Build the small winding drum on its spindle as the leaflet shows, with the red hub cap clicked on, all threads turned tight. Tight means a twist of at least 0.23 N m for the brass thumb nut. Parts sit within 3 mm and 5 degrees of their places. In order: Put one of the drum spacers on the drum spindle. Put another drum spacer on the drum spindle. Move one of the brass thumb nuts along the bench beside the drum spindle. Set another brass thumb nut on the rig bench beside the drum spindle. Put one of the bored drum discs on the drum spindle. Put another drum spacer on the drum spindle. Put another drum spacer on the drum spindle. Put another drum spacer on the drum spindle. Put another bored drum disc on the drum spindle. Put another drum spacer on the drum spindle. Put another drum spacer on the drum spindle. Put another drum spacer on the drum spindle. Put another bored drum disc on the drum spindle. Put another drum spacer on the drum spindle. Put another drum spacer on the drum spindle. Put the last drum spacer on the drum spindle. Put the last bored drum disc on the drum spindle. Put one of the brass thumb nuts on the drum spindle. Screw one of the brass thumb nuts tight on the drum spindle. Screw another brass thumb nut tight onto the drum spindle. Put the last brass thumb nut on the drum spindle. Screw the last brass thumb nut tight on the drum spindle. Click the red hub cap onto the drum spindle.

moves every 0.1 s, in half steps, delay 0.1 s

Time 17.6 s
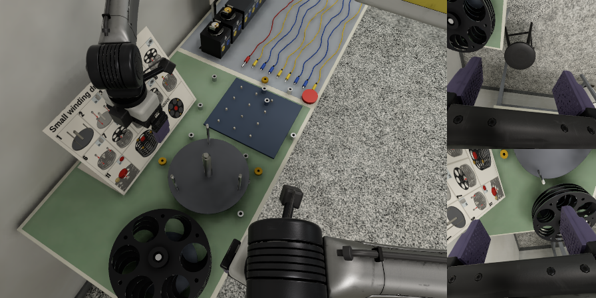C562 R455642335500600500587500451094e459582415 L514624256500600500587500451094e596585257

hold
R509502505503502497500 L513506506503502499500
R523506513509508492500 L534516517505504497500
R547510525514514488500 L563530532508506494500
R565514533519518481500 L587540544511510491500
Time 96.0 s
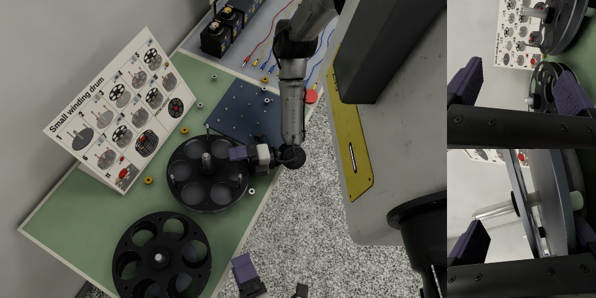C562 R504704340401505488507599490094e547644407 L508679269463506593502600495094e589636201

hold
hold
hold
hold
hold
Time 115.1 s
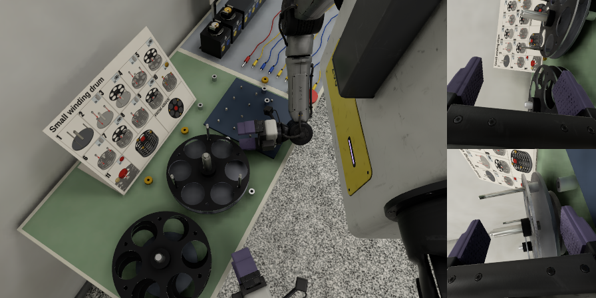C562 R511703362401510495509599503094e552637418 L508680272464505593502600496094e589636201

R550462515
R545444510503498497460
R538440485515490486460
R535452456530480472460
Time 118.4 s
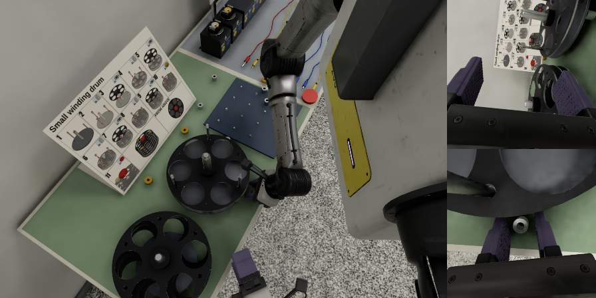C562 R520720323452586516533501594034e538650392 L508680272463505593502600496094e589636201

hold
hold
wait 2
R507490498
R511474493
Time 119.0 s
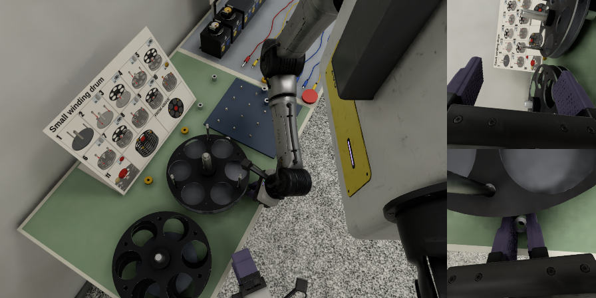C562 R520720323452586516533501594016e538650392 L508680272463505593502600496094e589636201

R504450480e490498499
R485432466500498500500
R460428439500496500500
R445434422500496500500
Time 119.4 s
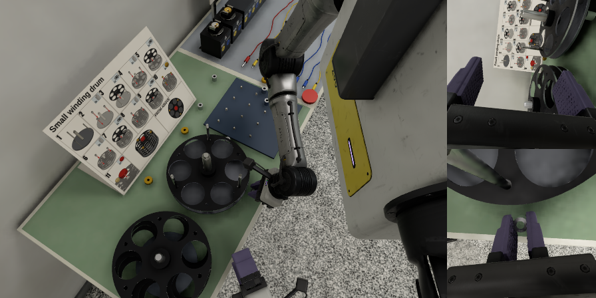C562 R521711320452587516533501595016e536650391 L508680272463505593502600496094e589636201

R426436429500496500500
R409436455500496500500
R395440494500496500500
R392446523500496500500
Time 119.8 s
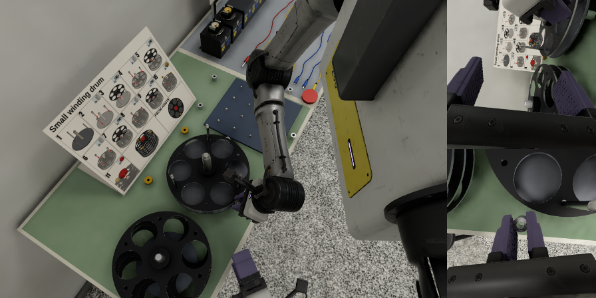C562 R506697307452587514530501595016e527650382 L508680272463505593502600495094e589636201

R393454546500496500500
R395458553499496502500
R401460555499496502500
R409464551500496500500
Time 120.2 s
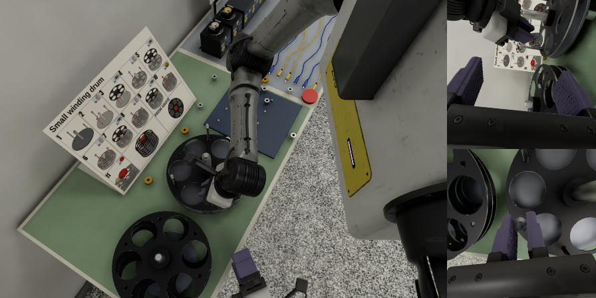C562 R487688313452587513527501596016e515644389 L508680272463505593502600496094e589636201

R429472541
R452480527500498500500
R477490514
hold
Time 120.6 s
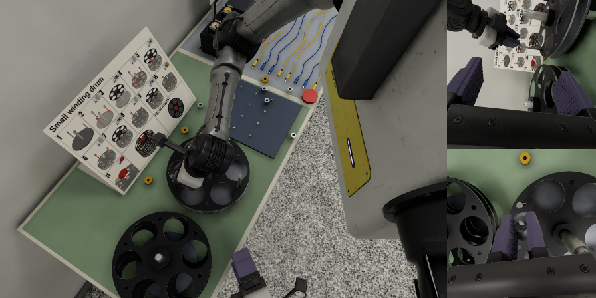C562 R470681323452587512525501597016e508637397 L507680272463505593502600496094e589636201

hold
hold
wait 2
R488502498
R477506499
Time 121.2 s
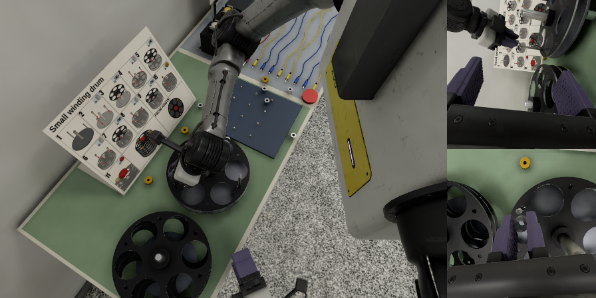C562 R469681323451587512525501597016e508636398 L508680272463505593502600496094e589636201

R477510499
R489516501
R498524499
R502536501
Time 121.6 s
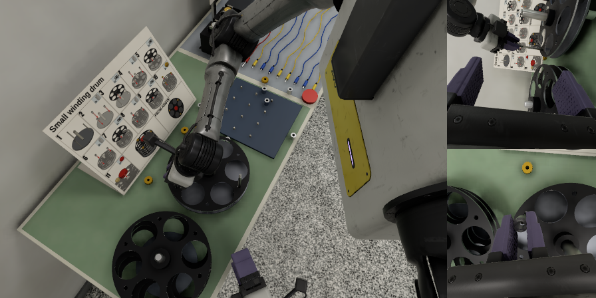C562 R465683323452587512525501597016e507636397 L508680272463505593502600496094e589636201

R500558500
R500576500
R500574500
R500560500
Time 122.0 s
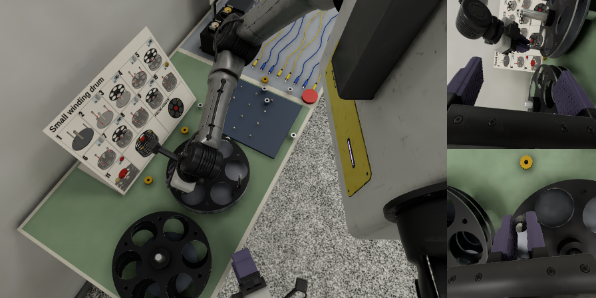C562 R465694323452587512525501597016e509638395 L508680272463505593502600496094e589636201

R500544500
R500530500500500500511
R500516500
hold
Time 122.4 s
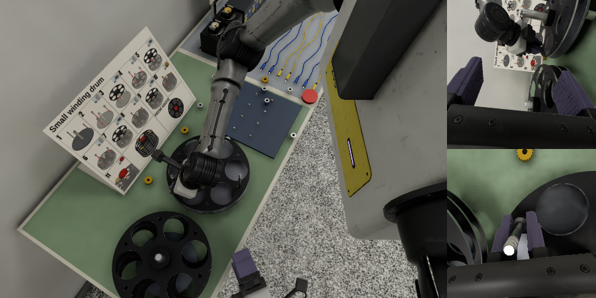C562 R465704323452587512525501597016e511640392 L508680272463505593502600495094e589636201

hold
hold
hold
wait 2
R513474498
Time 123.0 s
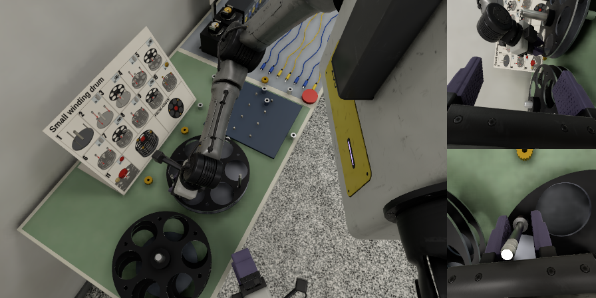C562 R465704323452587512525501597027e511641392 L508680272463505593502600496094e589636201

R526446496500500500507
R541412496
R549392498498502499500
R551386505487510494500
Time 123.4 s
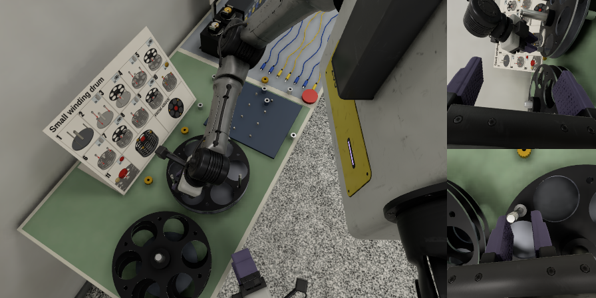C562 R470694322452587511525501597027e511640395 L508680272464505593502600496094e589636201

R548398515476522484500
R538430525462536475500
R530464526451546470500
R525486527446550466500
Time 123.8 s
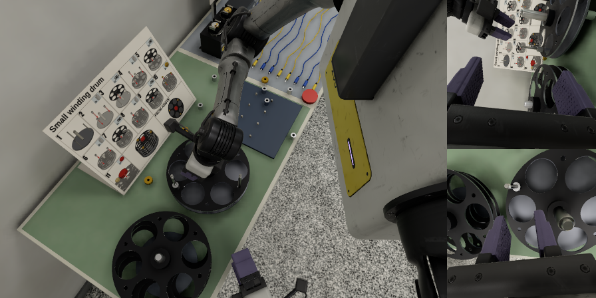C562 R478675324458591505535511593034e515638403 L508680272464505593502600496094e589636201

R523492528447552462500
R523494528451554462500
R521496527456554459500 L499500502
R523498528459556456500 L500504508
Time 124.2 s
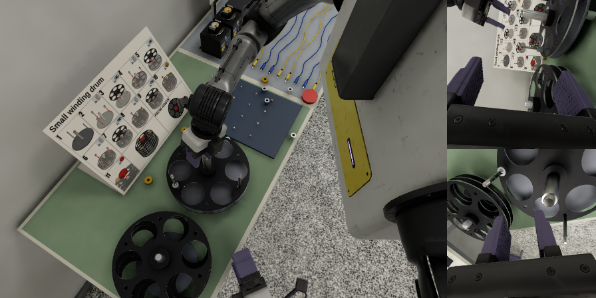C562 R484672330482596478573528562034e527636414 L508680272464505593502600496094e589636201

R520498531462556453500 L498510518
R522498532467556450500 L495516530
R522498532470556449500 L494520538500498500500
R522498532475554446500 L496526547
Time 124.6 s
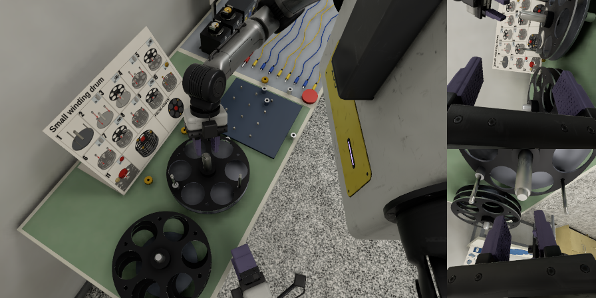C562 R489671336499590456597511521034e538633422 L507682275464505593502600496094e589638204

R521496534477554445500 L496530553500498500500
R520496536482554442500 L494532559500498500500
R520498536485554441500 L494532561
R522498536487552440500 L494532559
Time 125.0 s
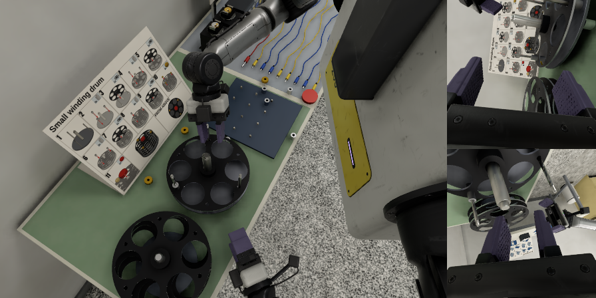C562 R493671343512579440595473484034e546629427 L506687286462505592502600496094e587643213

R522498538492552439500 L494530553498498499500
R520498538494552437500 L494528546
R519500539499550437500 L496526539
R521504540501550437500 L497524529
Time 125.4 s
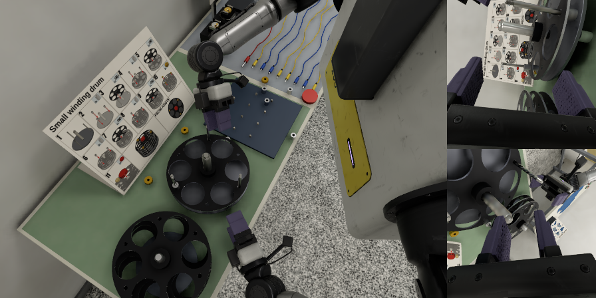C562 R497670351519567429562435456034e553625431 L505694297461505592502600495094e584647222

R520508542503550436500 L495520522
R522514543506550435500e529480513 L497520518
R520520544509550438500 L495520515500498500500e486508517
R520530542513552439500 L495520515
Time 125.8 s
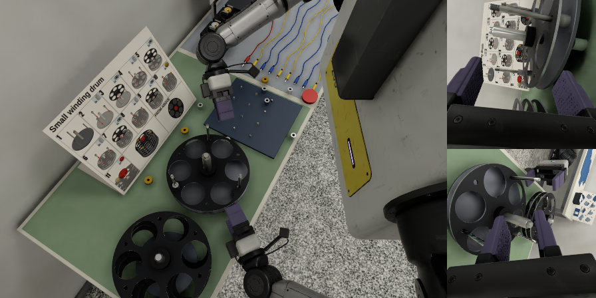C562 R501672359521559422509420441034e559620435 L504698302461505592502600495094e582649228

R520536544515554440500 L495522515
R517540541515554440500 L495522515
R515542534516556442500 L494522513
R508544521517558447500 L495518509
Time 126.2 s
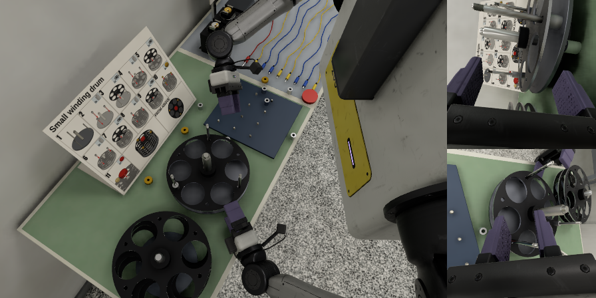C562 R505678368517558420453434442034e564616438 L503703305460505592502600495094e579651232

R503546516518560449500 L496514505
R499546510517562453500 L499510504
R498548506518566455500
R494552498517570459500
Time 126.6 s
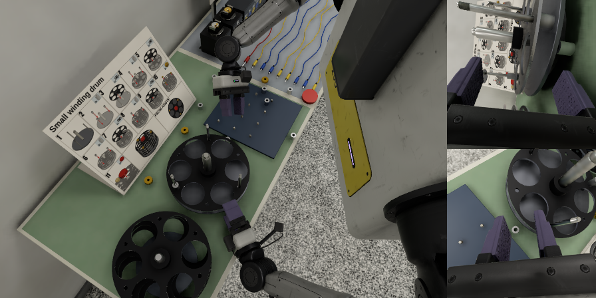C562 R506688372506563423413464465034e567616437 L503705307460505592502600495094e577652234

R492556493513572464500
R487564490511574470500
R483566486510572474500
R486558485508560480500
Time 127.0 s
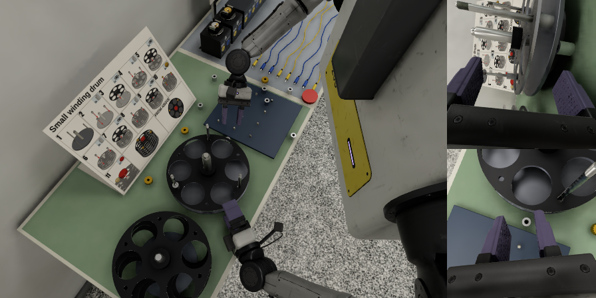C562 R504699371486571431401491510034e571620433 L502706307460505592502600495094e577652234

R489542488506542487500
R495522496504524493500
R498506499
hold
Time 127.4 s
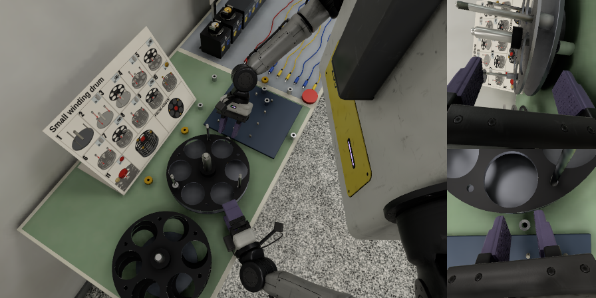C562 R502708369474576441408500540034e574627426 L503706307460505592502600495094e577652234

hold
R500500500 L496500507
L493500517
L489500522
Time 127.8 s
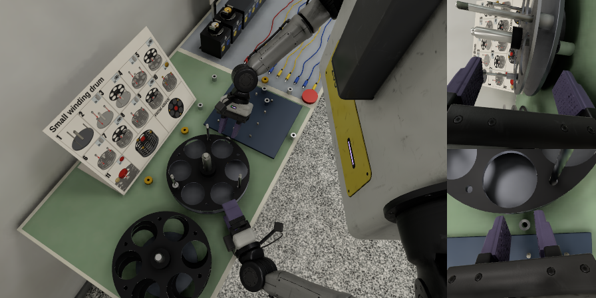C562 R502708368473576442409500542034e575627426 L502706307460505592502600495094e577652235

L489500522
L491500522
L491500522
L491500522
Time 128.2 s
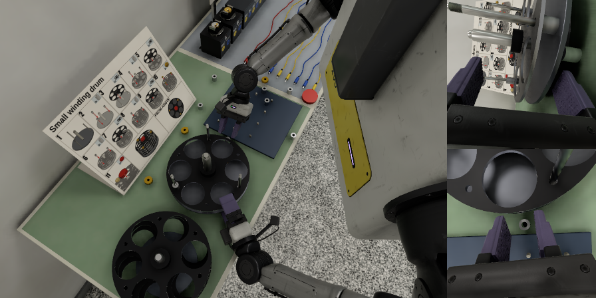C562 R502708369473577442409500542034e575627426 L500706312460505592502600495094e575653238

L492500520
L492500520
L492500519
L494500513
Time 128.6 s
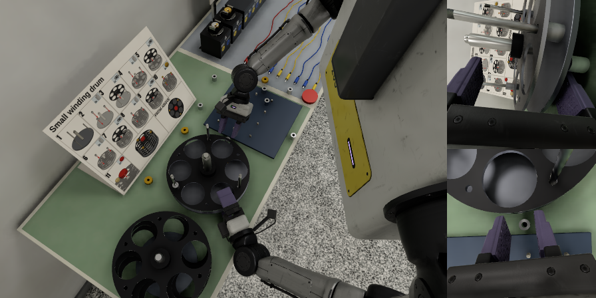C562 R502708369473577442409500542034e575627426 L499706316461505592502600495094e573654241

hold
hold
hold
hold
L500500500499502502500
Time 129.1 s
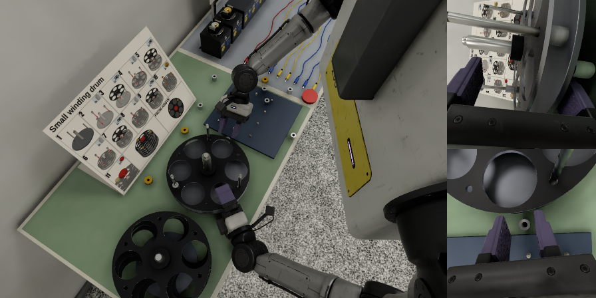C562 R502708369473577442409500542034e575627426 L498706318460505592502600495094e572654242

L505500504499508502500
L508500507500516500500
L510500507500518500500
L510500503500520500500
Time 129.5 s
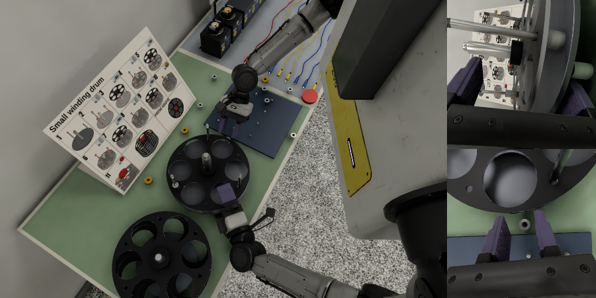C562 R502708369473577442409500542034e575627426 L499706319467505594501600495094e570654241

L512500502500520500500
L510500501500520500500
L513500504500518500500
L515500505500518500500e474502482
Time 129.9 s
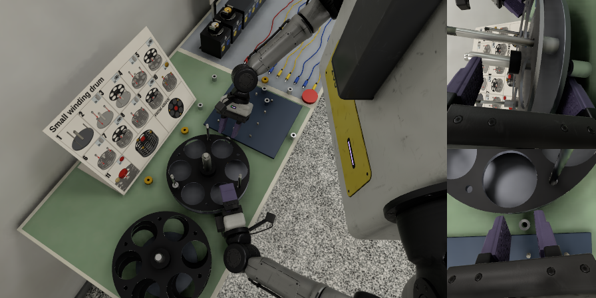C562 R502708369473577442409500542034e575627426 L501706319478505598501600495094e565655237

L515500505500514500500e480502483
L512500502500510500500e488502490
L514500502500508500500e497500495
L514500502500506500500e501500498
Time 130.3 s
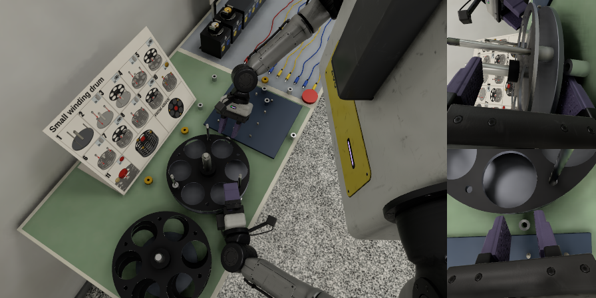C562 R502708369473577442409500542034e575627426 L504706320489505599500600495094e562655234

L512500502
L512500502
L512500502
L512500502
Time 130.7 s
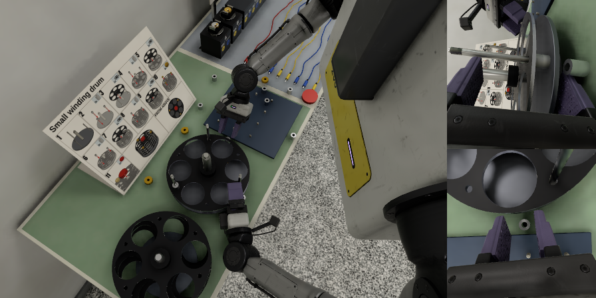C562 R502708369473577442409500542034e575627426 L507706320491505599500600495094e563655234

L512500502
L512500502
L514500502
L512500502
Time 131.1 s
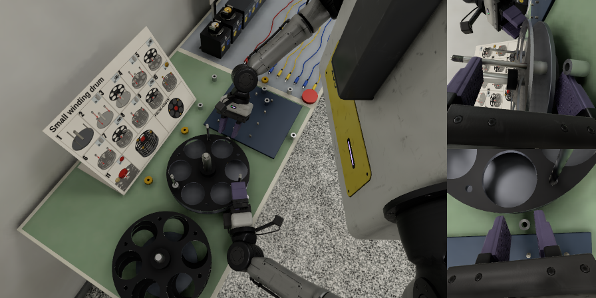C562 R502708369473577442409500542034e575627426 L509706320491505599500600495094e564655234

L513500500
L508500500
hold
hold
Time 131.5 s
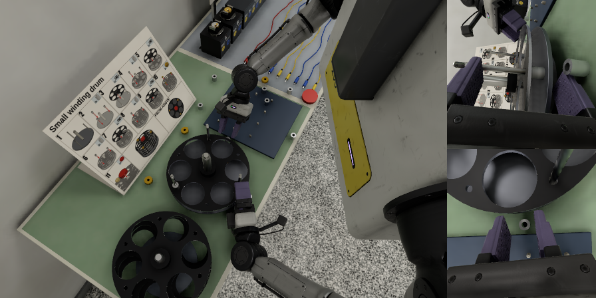C562 R502708369473577442409500542034e575627426 L511706321491505599500600495094e566654234

hold
L502500501
L508500502
L513500504
L517500505
L520500504
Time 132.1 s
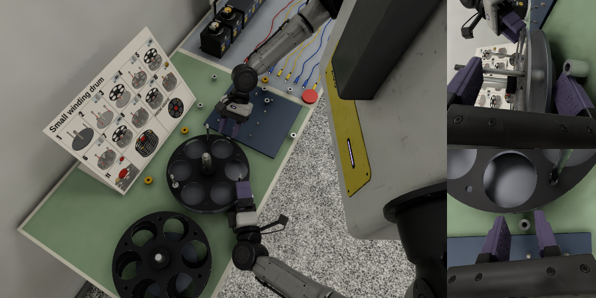C562 R502708369473577442409500542034e575627426 L512706321491505599500600495094e567654234

L518500502
L516500501
L510500501
L504500499
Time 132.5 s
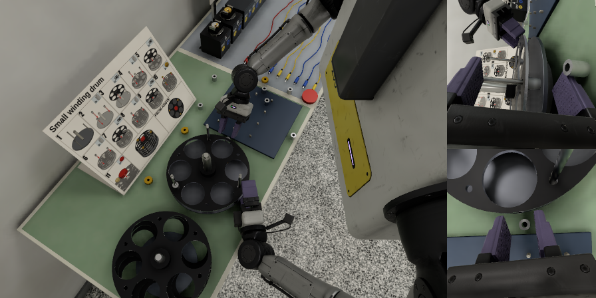C562 R502708369473577442409500542034e575627426 L516706322491505599500600495094e570654234

L499500491
L496500478
L498498466
L500498458
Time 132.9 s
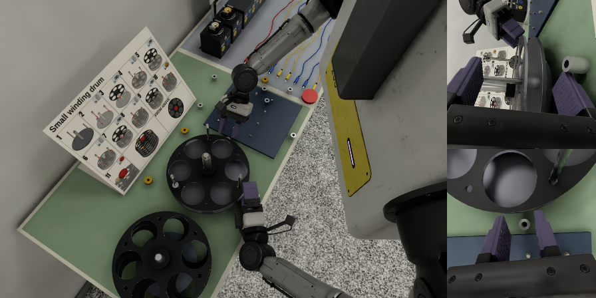C562 R502708369473577442409500542034e575627426 L516706320491505599500600495094e570653233

L500500458
L501498465
L502498480
hold
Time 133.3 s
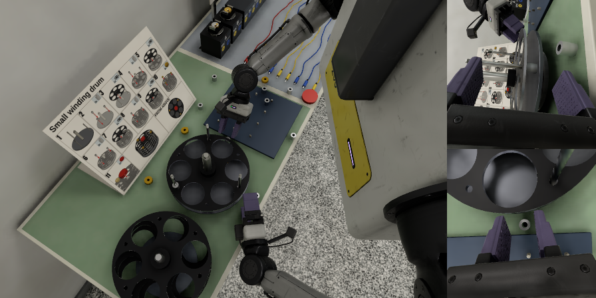C562 R502708369473577442409500542034e575627426 L516705312491505599500600495094e572652227

hold
hold
R499522497492502504500
R497542497486504506500
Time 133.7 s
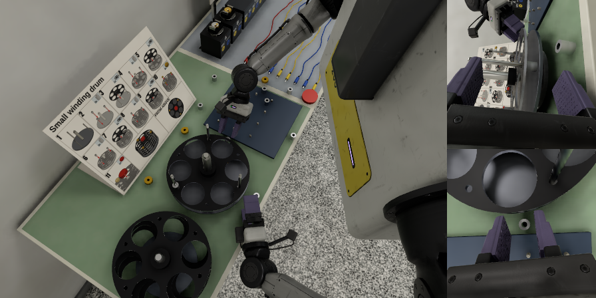C562 R502708369473577442409500542034e575627426 L517705311491505599500600495094e572652227

R499552497488504505500
R498544499
R500526500
R499510502
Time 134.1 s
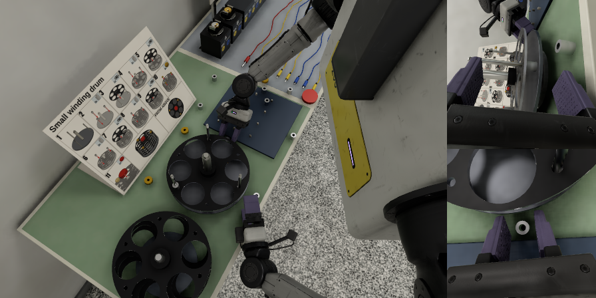C562 R502717368470571437410500544034e574632421 L517705311491505599500600495094e572652227

hold
R500500500502500501466
hold
R500500500500500500500
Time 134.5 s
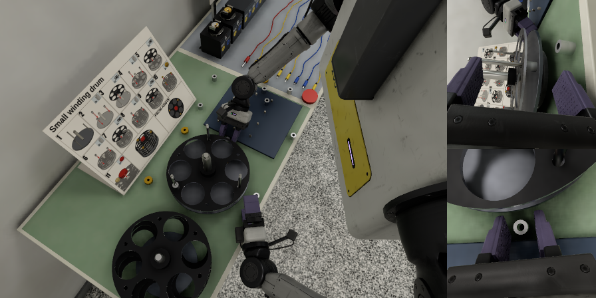C562 R502718368470572437410500544034e574632421 L517705311491505599500600495094e572652227

hold
hold
hold
hold
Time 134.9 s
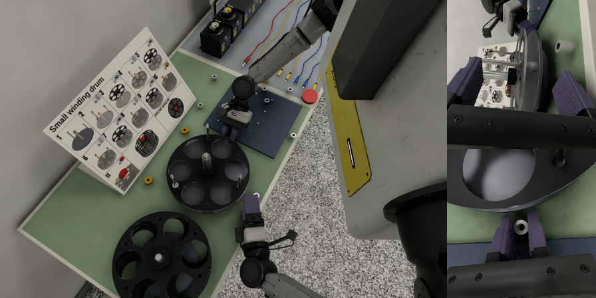C562 R502718368470572437410500544018e574632421 L517705311491505599500600495094e572652227

hold
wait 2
R500478500 L500474492500500500460
R500450500500498500500 L501444484499502497460
R500418500500488500500 L508416475495510490460e505476418
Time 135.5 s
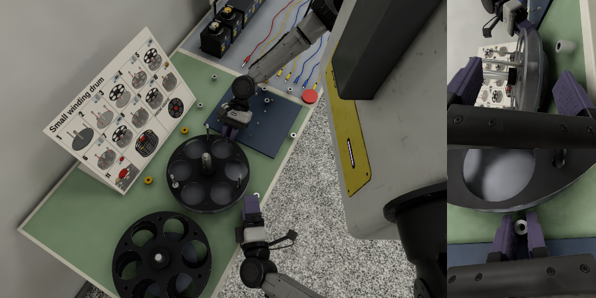C562 R502717368469572437410500544017e574632421 L517704311491505599500600495094e573652226

R496400499500476500500 L514408475489520480500
R480388496500464500500 L522434482481534467500
R464390493498458499500 L529472494474546454460
R445402493498456499500 L529496501466548448460
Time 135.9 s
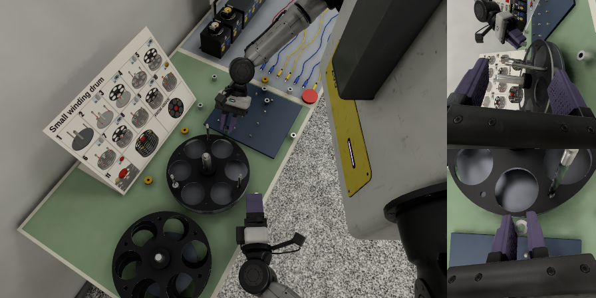C562 R501698368479572434405500530017e571621432 L520688306505513599512598486075e569647208

R435420492500458500500 L529504503456544446462
R444444491500468500500 L529508501445532449500
R460466494500478500500 L527512502438520451500
R480484498498490499500 L523516507436500455500
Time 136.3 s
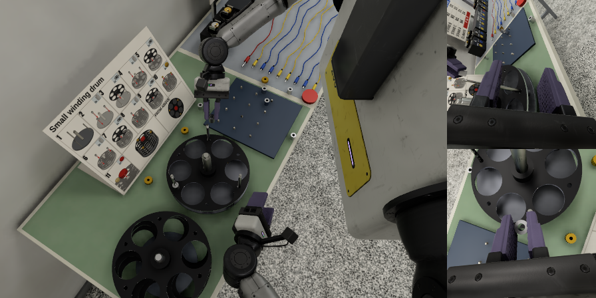C562 R489682366498572431400500503017e557619437 L526688306541532585537580452044e550646202

L515518513437480461500e490508520
L508518515441460467500
L503518516446446471500
L497520518455436476500
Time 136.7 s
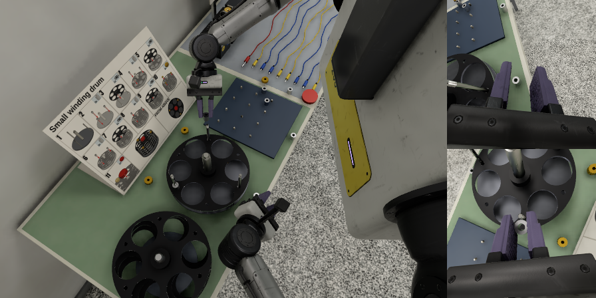C562 R487680366501572430400500498017e554619436 L529691308546552572557544431028e546648206

L492518519463430478500
L492518519471426478500
L490522518477426480500
L485540529481432486500
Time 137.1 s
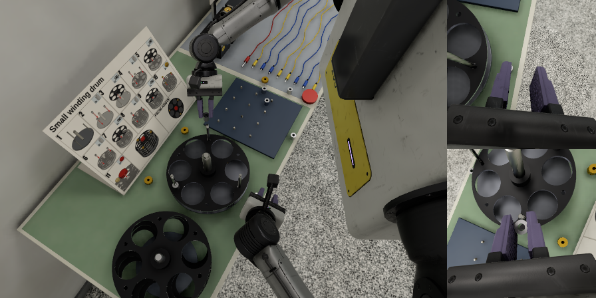C562 R487680366501572430400500499017e554619436 L528695312521568570592511462028e560650211

L481558540485442489500
L483558543492464493500
L485548533497484497500
L489528515
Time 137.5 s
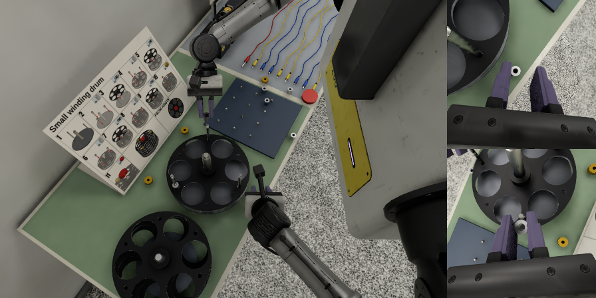C562 R487680366501572430400500499017e554619436 L525703318501574567600500498028e574651226

hold
hold
hold
R502500486
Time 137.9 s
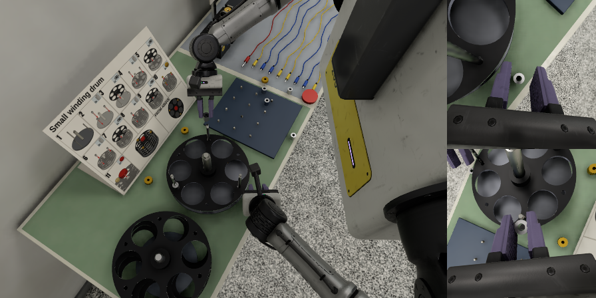C562 R487680366501572430400500499017e554619436 L523708321499575567600500502028e573652229

R504502474
R504508474
R502514486
R499524497
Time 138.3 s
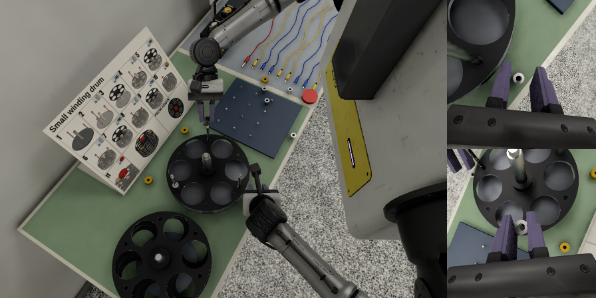C562 R487680363501572430400500499017e553621435 L523708321499575567600500502028e573652229

R500534500
R500556500
R501574498
R500576500
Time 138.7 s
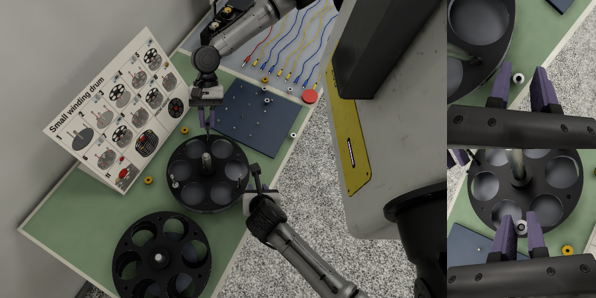C562 R487688362501571430400500499017e553625431 L523708321499575567600500501028e573652229

R500566500
R502548501
R500532500502500501510
R500516500
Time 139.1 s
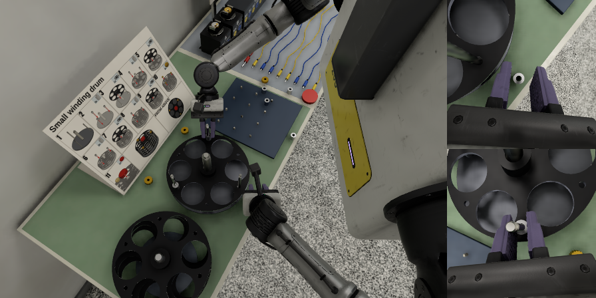C562 R487701362501571430400500498017e553631425 L523708321499575567600500501028e573652229

R500506500
hold
hold
hold
